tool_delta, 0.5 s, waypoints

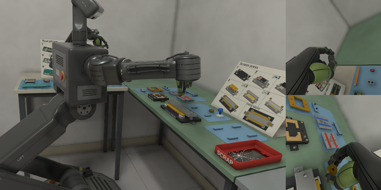R 233 319 1186, 9 99 6, 40 -9 91, 20, tips 15 27 124, 23 61 125, 6 64 125, -10 43 56, -22 41 51. L -281 173 1602, 17 94 30, -49 34 -80, 0, tips 33 -78 94, 29 -110 121, 5 -40 64, -10 -37 59, -22 -38 55. Base. Camera 403, 2 28 96, 100 -8 0

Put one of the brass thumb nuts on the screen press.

R537479503510505500486t500508498i499496499m500496499r500500500l500500500 L500500500499500500500t500500501i500500500m500500500r500500500l500500500 B500500500
